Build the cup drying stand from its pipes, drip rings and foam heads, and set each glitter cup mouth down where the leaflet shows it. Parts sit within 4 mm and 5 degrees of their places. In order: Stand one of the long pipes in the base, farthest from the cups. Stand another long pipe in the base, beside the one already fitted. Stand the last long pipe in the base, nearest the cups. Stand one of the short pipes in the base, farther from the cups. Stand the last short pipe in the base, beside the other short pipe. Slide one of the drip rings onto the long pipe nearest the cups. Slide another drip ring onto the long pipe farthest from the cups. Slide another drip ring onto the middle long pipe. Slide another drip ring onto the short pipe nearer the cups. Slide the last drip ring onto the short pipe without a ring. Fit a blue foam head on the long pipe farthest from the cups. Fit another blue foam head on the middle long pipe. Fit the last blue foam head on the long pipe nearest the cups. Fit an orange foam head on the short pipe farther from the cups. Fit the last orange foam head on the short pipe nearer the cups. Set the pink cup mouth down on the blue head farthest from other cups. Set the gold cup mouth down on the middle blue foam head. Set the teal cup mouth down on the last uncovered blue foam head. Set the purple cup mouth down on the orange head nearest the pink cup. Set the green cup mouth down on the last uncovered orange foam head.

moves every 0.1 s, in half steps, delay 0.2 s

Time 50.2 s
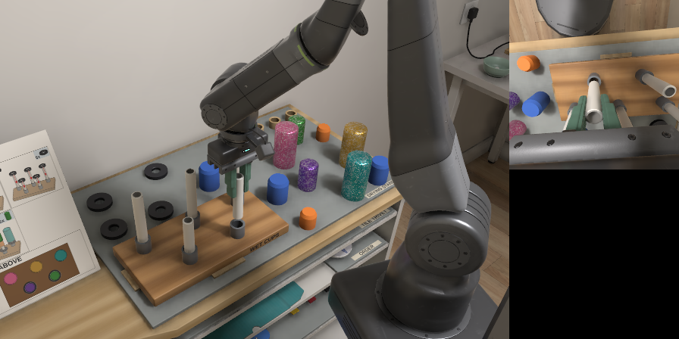C538 R498675449500600500422500438020e543544412

R503500500
R503512500
R502524501
R502528501
R502524501
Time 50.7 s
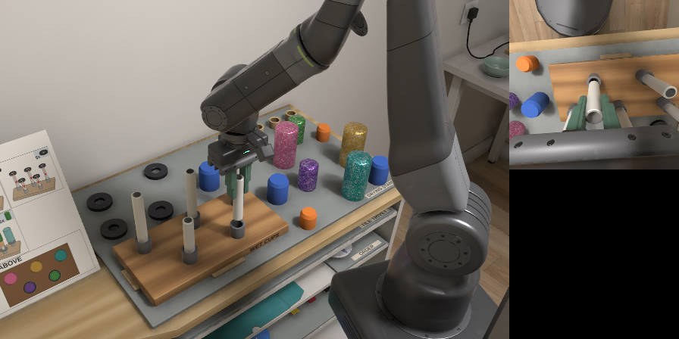C538 R498676449500600500422500438020e540545413

R503526500
R503532500
R503532500
R503524500
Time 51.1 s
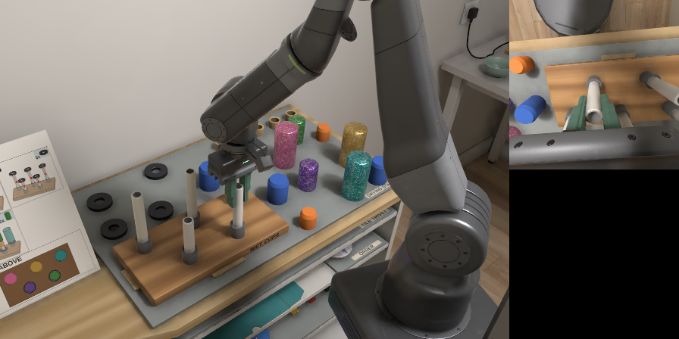C538 R498683449500600500422500438020e535547415

R503512500
hold
hold
R501500498502500501521
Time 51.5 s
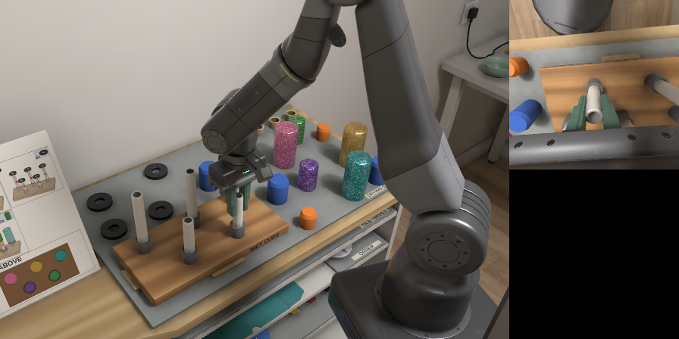C538 R498687449500600500422500438020e533549417

hold
R503500500500500500500
hold
R502498501
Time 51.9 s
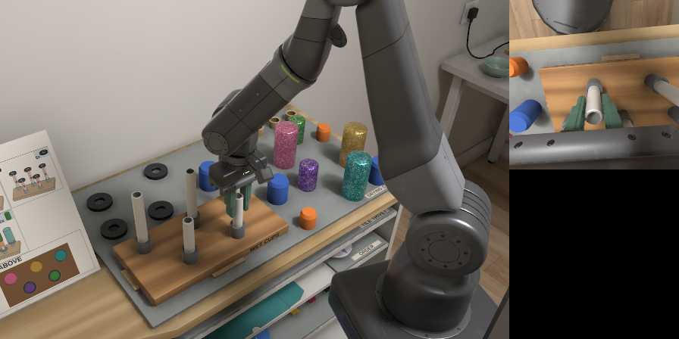C538 R498687449500600500422500438041e533549416

hold
R501494498
R501478498
R500456500
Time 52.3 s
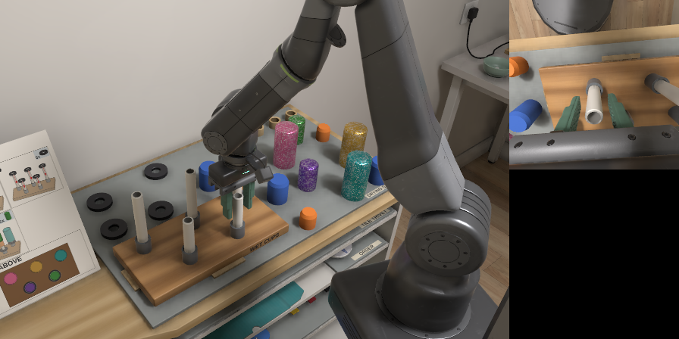C538 R498687449500600500422500438041e533549416

R497428503498500499500
R488410508495500496500
R465412518489500491500
R443426528483500486531
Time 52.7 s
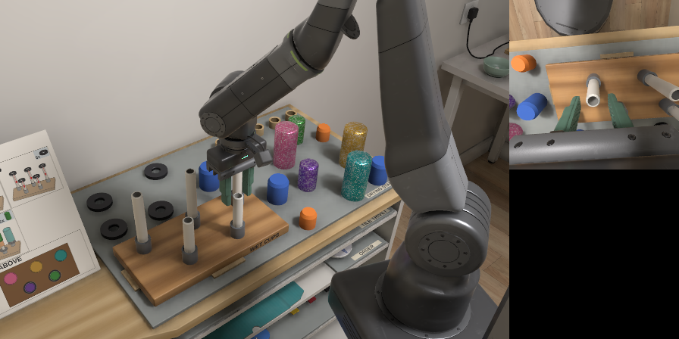C538 R496673450501600499422500438041e542544413

R424448538477500481500
R416472542473500480500
R416500542474500481500
R423522540477500481500
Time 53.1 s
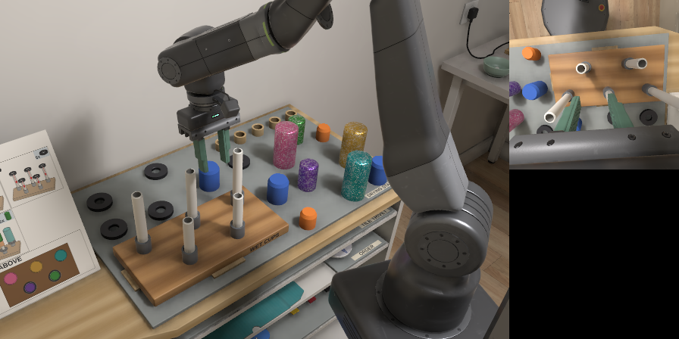C538 R481661457513598484422500438041e533550420

R436552533480500483500
R448578525483500489500
R457592521486500491500
R461596519488500490500
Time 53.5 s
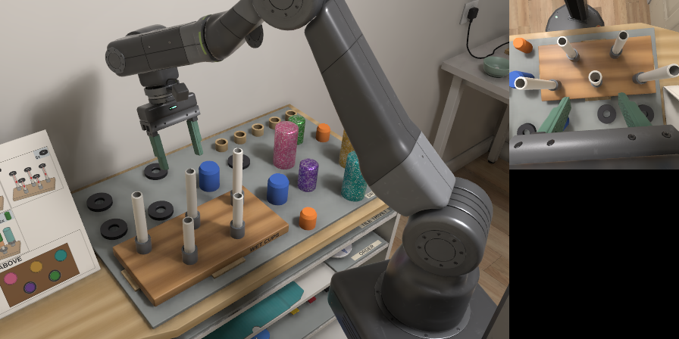C538 R467671464525592469422500438072e513567432

R463594519489500491500
R465588518489500494500
R471570513491500495500
R480552509494500495500
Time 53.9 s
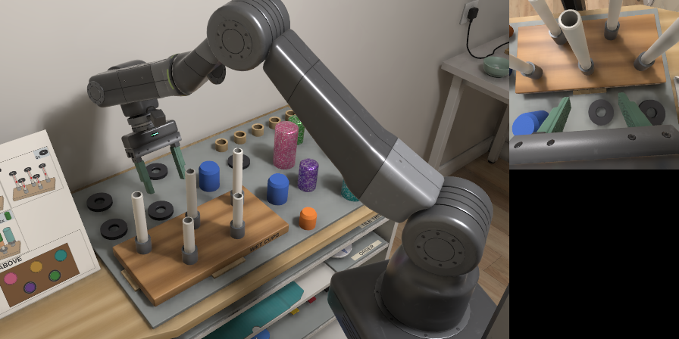C538 R458691469531587461422500438072e499589441

R492526504
R499508502
hold
hold
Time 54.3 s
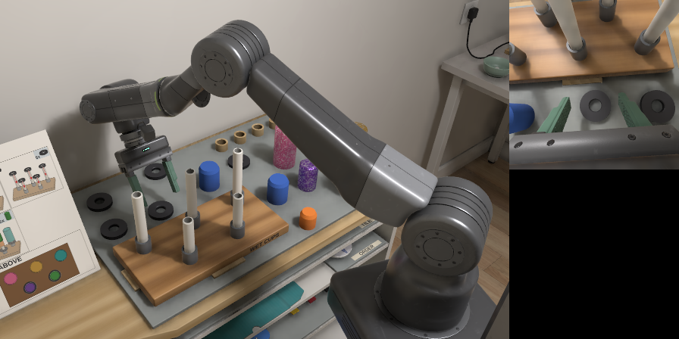C538 R455698470533585459422500438072e495598443

R501520498
R503540500
R503544500
R503536500
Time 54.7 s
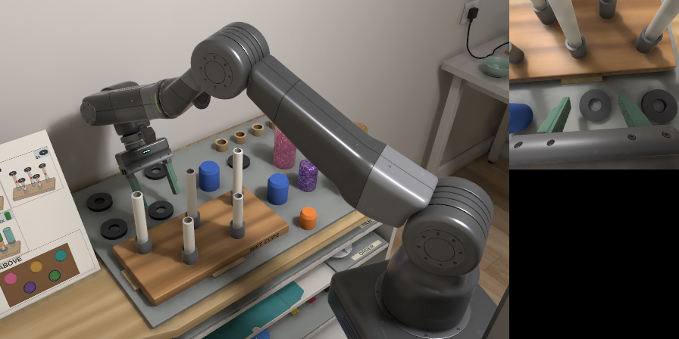C538 R455703470533585459422500438072e494601444

R501520498
hold
hold
R504498498500500500460
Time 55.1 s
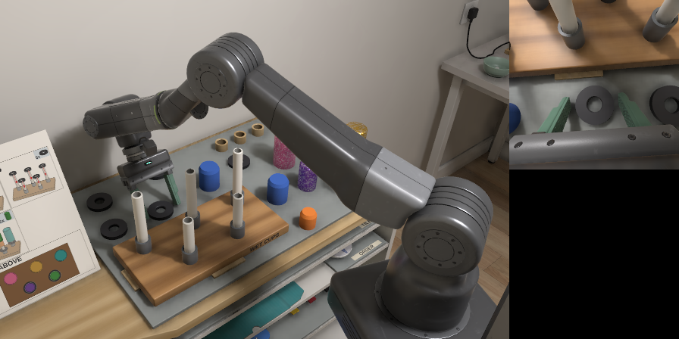C538 R455708470533585459422500438072e493604445

R504498498500500500460
R501498498500500500460
hold
R501498498500500500460
R503498500500500500490
R503494500499500502490
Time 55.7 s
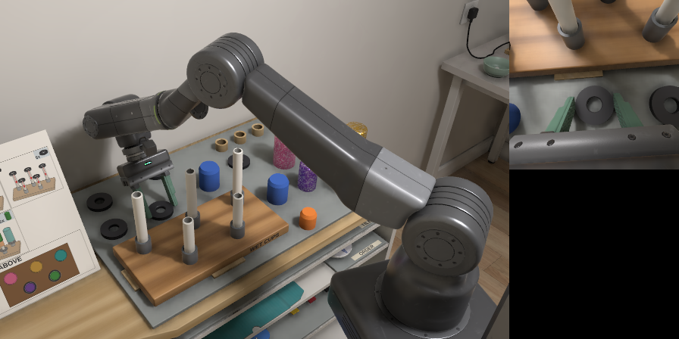C538 R455708470533585459422501438057e493604444

R506476499499500502490
R511452499
R527426499
R546410501
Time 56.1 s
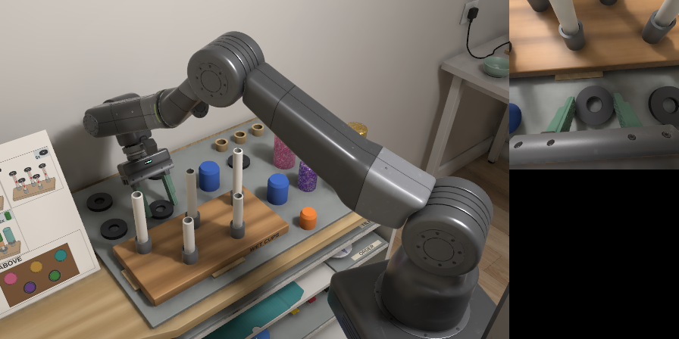C538 R455705470533585458422500438057e494600444

R560404503
R566404502
R568404502501500498500
R568404502
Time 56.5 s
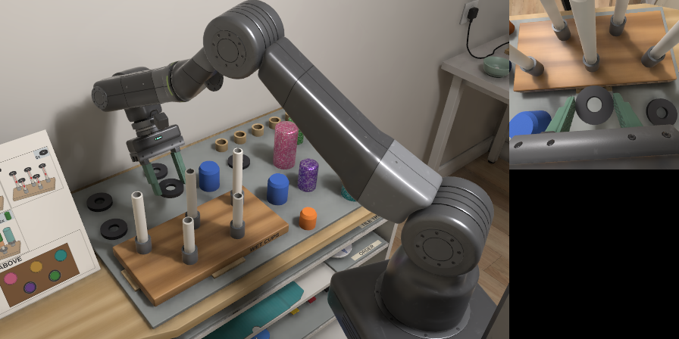C538 R465686471533585458422499438057e505582442

R573408503
R576416503
R584438502
R587462502
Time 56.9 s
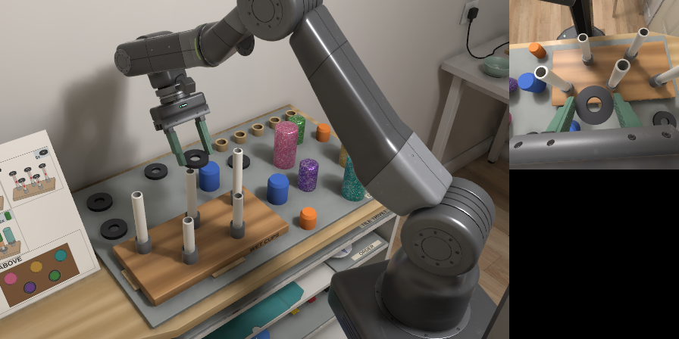C538 R480667472533585459422500438057e518566439

R576482503
R557494503
R533500501
hold
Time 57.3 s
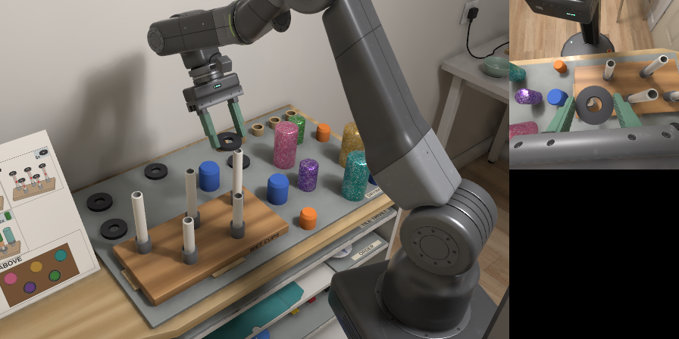C538 R496660472533585459422500438057e528559437

R503498497500500500500
hold
hold
hold
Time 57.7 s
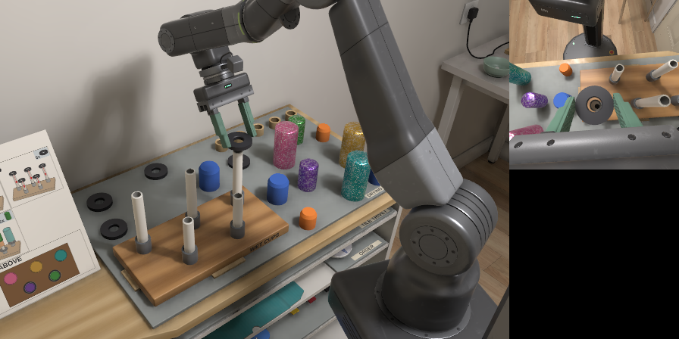C538 R499660473533585459422500438057e529558437

R504498498
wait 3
R501514498
R500528500
R502532501
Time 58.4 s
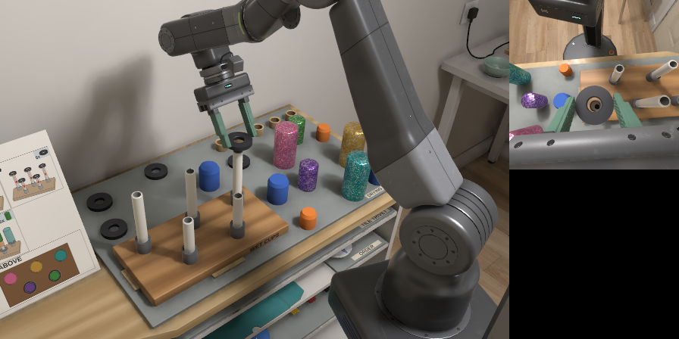C538 R499661472533585459422500438057e528559437

R503528500
R504538498
R503554497
R501572498
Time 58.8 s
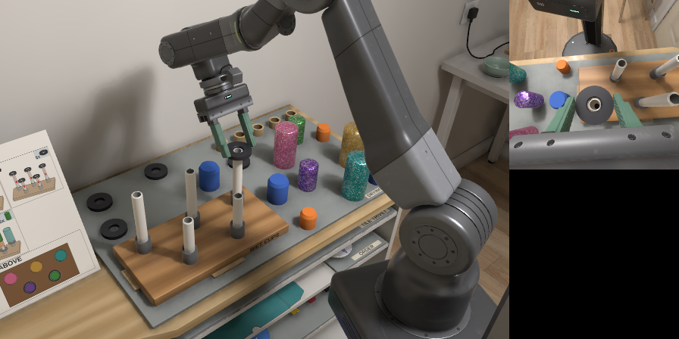C538 R499668473533585459422500438057e525562440

R501584498
R503584500
R503574500
R503554500
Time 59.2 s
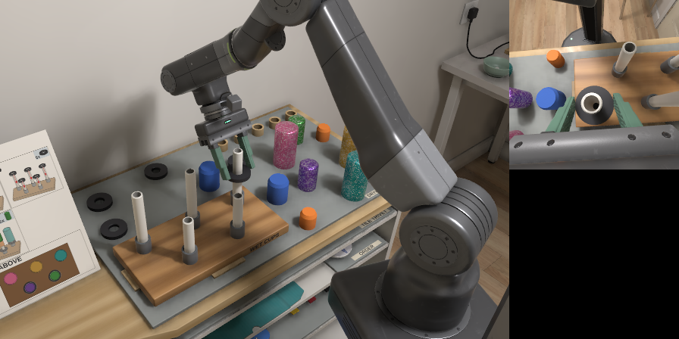C538 R499686473533585458422500438057e519570445

R501536498
R501518498
hold
hold
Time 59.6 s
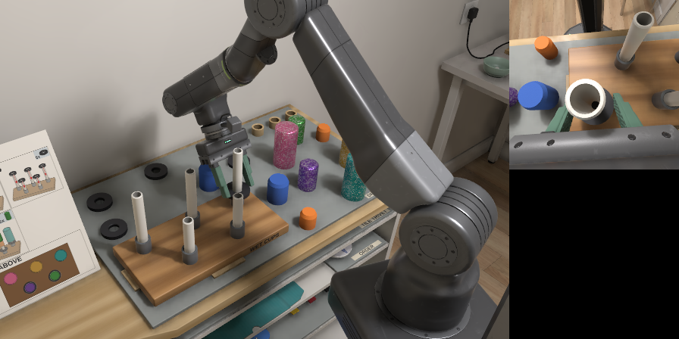C538 R498694473533585459422500438057e516575448

R504500498500500500515
hold
hold
hold
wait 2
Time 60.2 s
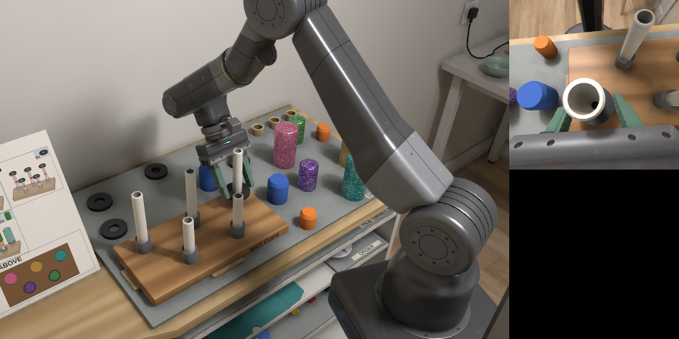C538 R499695473533585459422500438072e515575448

R501486498
R501466498
R501440498
R501414498
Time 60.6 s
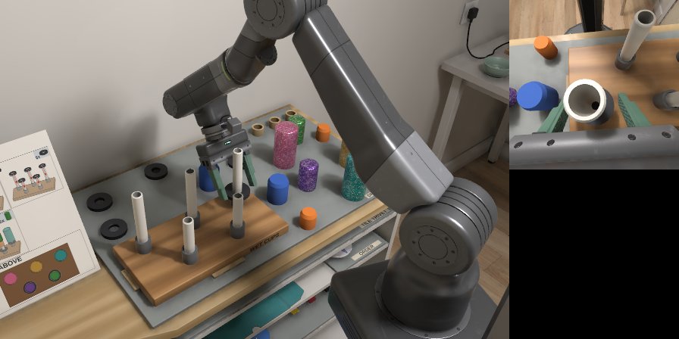C538 R499693473533585459422500438072e517573447

R498398499
R494392498500502500500
R484404494
R472426490500504500500
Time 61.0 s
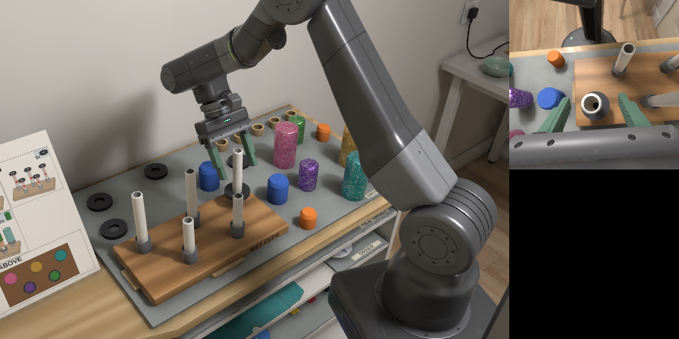C538 R498674473533585459422500438072e524563440

R452454483500508500500
R428480477497512500500
R412508474497514500500
R408532473500514500500
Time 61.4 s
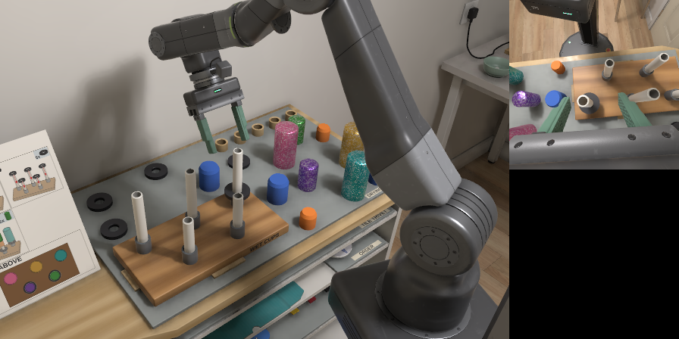C538 R490661470531585458419501442072e523562437

R409550472500514500500
R411562473500514500500
R414566475500514503500
R417568475500514503500
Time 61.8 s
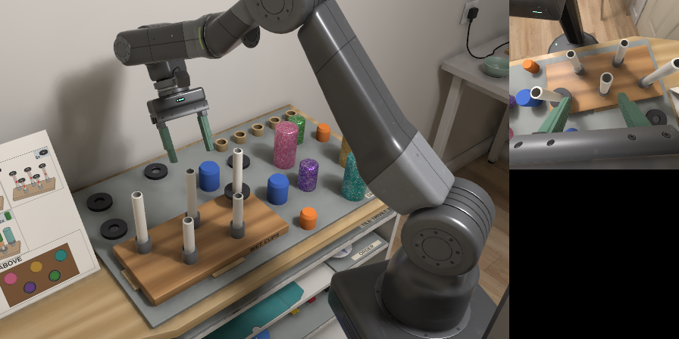C538 R469668465527585454413501450072e511572437

R417568475500514503500
R415568474502514501500
R417566475502514501500
R420564478499514502500
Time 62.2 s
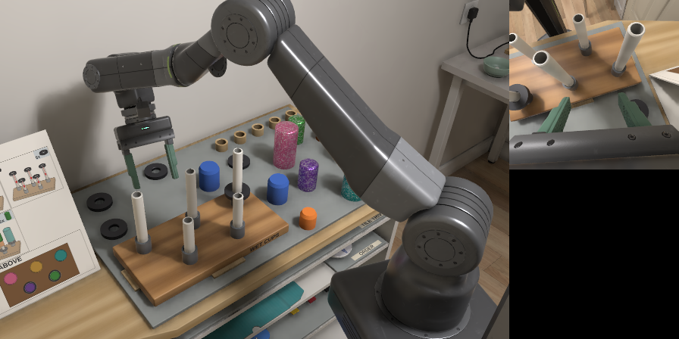C538 R451683459522585452409500459072e499587438

R431556479499512502500
R447544485502508501500
R468528489502506501500
R488512495
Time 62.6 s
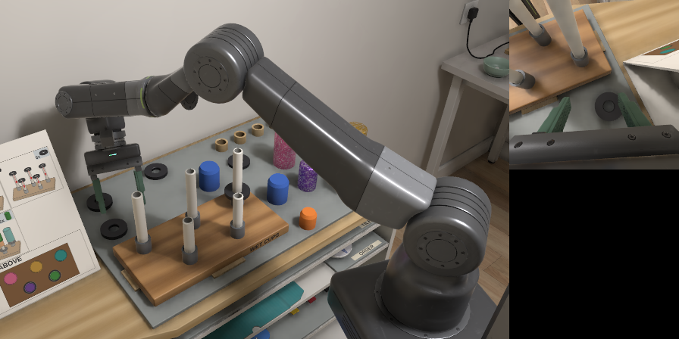C538 R434696455518585450406501467072e490601437

R498502499
hold
hold
R503518500
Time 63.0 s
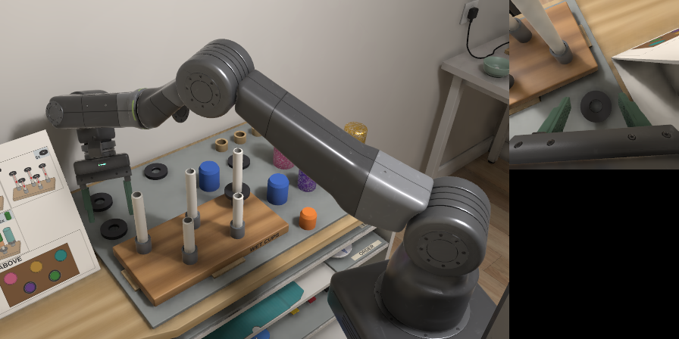C538 R431698454517585450405501469072e489604437

R502538501
R502546501
R502536501
R503520500
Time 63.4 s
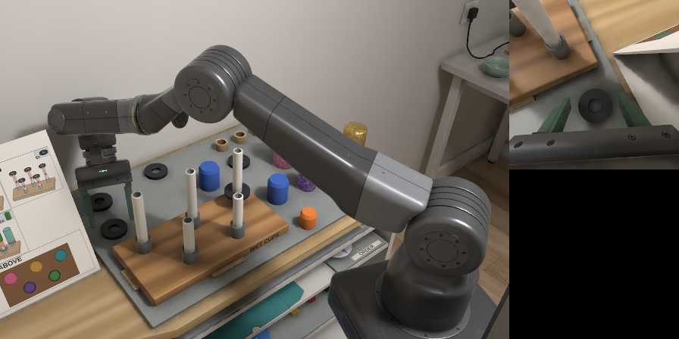C538 R431705454517585450405501469072e488608438

hold
hold
R501498498500500500460
R501498498500500500460
R504498498500500500460
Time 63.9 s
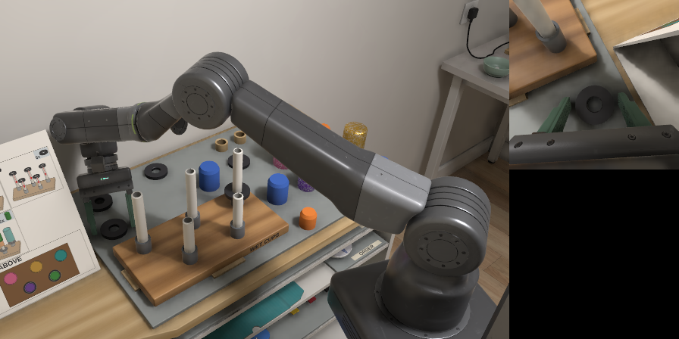C538 R431708455517585450405501469072e487610438

R504498498
hold
R501498498500500500460
R501494498500500500490
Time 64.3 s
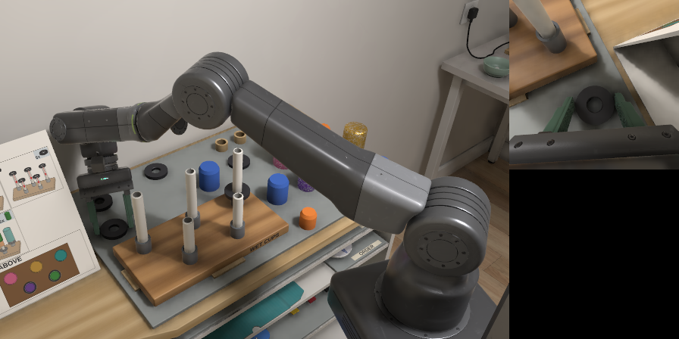C538 R431708454517585450405501469055e487610438

R504478498502500501490
R505456497500500503490
R510430490
R517412486
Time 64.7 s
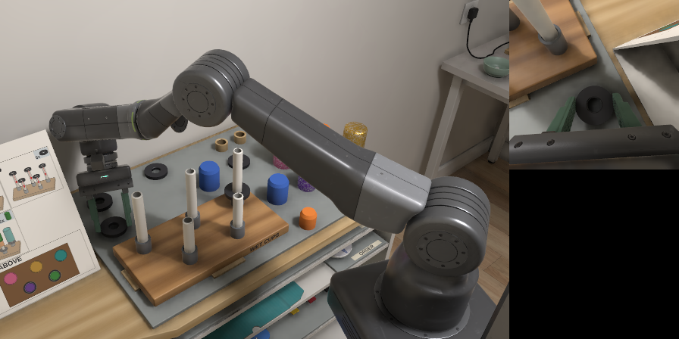C538 R431704454516585450405500469055e488606437

R522400479
R526398475
R527398473
R530400473
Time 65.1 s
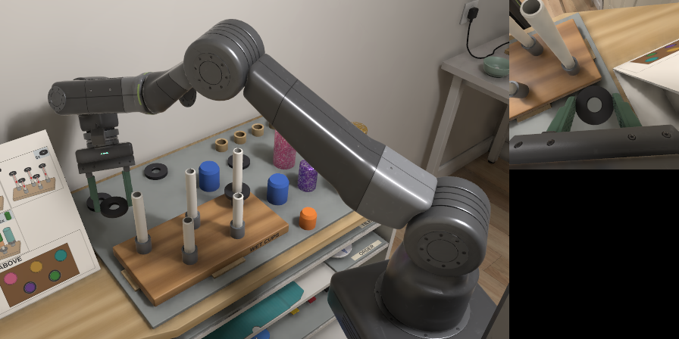C538 R435684450516585450405499469055e495590433

R531404471
R534416468
R539440462
R546466457
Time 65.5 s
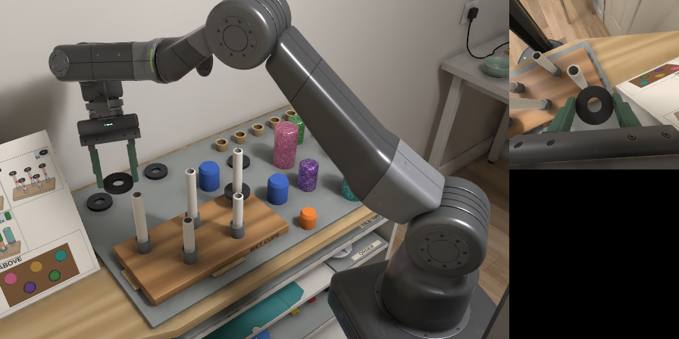C538 R442664444516585450405499469055e504575428

R544484459
R538494467
R522498479
hold
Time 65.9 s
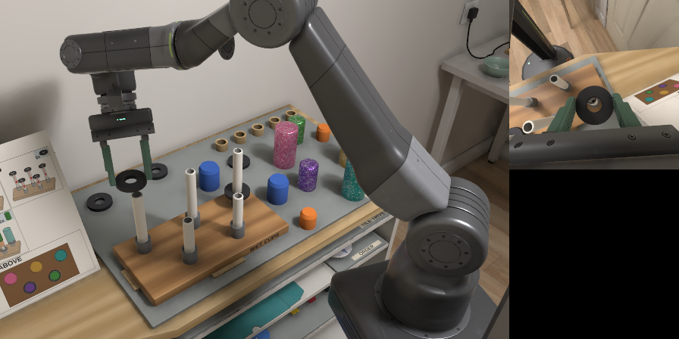C538 R450660436516585450405500469055e511565423

R503500500
hold
hold
hold
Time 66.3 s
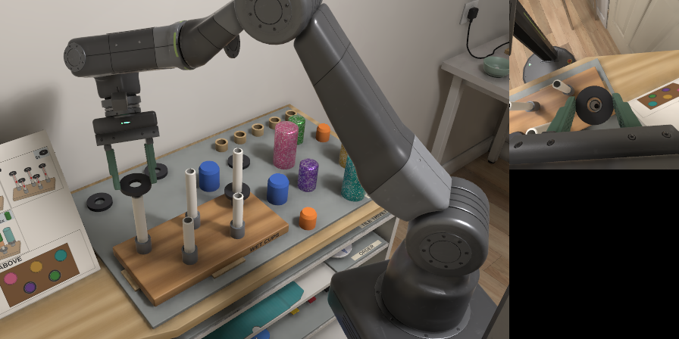C538 R451660435516585450405500469055e512565422

R501512498
R501528498
R503532500
R503528500
R503540500
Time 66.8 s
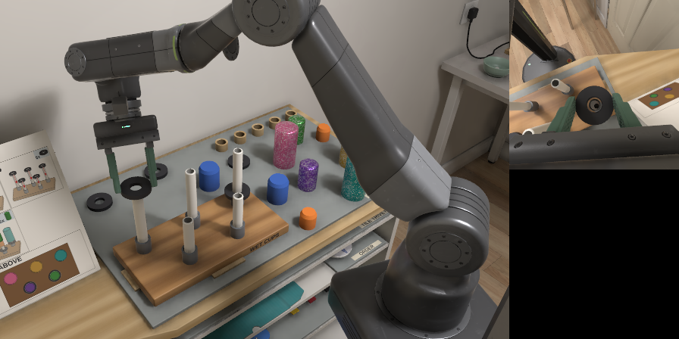C538 R451664435516585450405500469055e510567423

R503556500
R501572498
R501582498
R503582500
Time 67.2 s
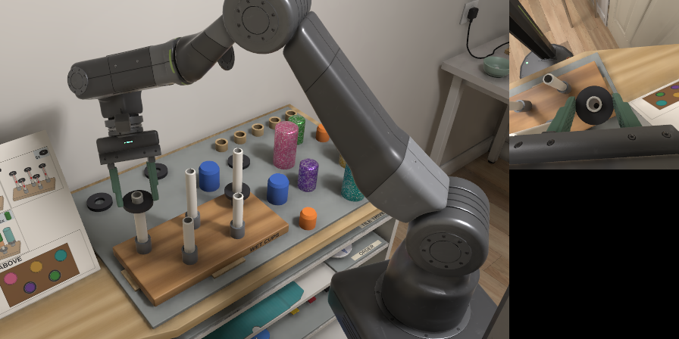C538 R451674436516585450405500469055e506572425

R503572500
R503554500
R504534498
R503516497
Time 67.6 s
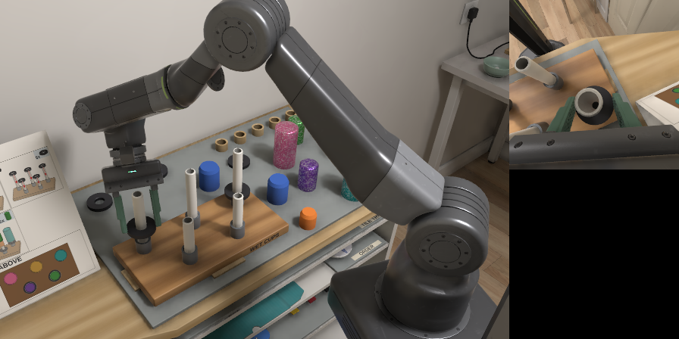C538 R451691436517585450405500469055e500579427

R501504498
hold
hold
R501500498500500500517
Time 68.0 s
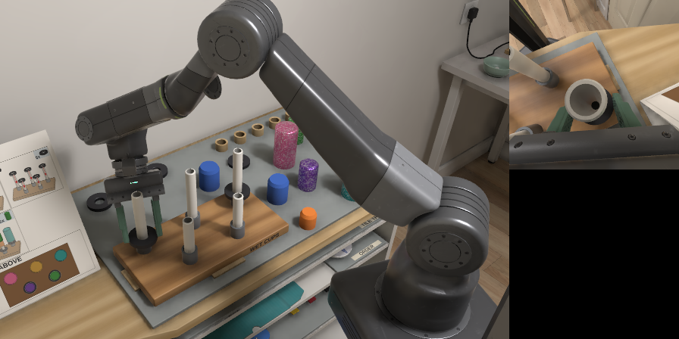C538 R451694435517585450405500469055e499581427

hold
hold
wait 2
R503496500
R503484500
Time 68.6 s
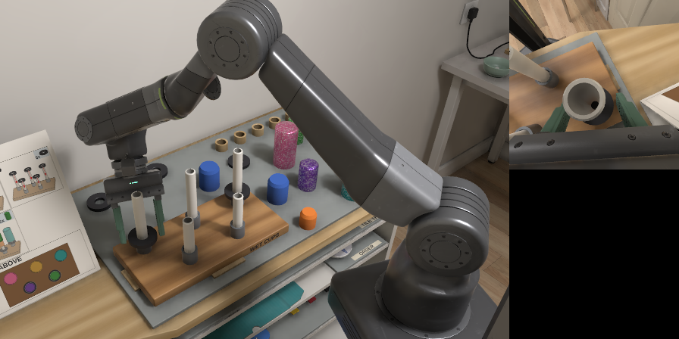C538 R451695435517585450405500469072e498581427

R503466500
R503440500
R504416501
R508398506500502500500
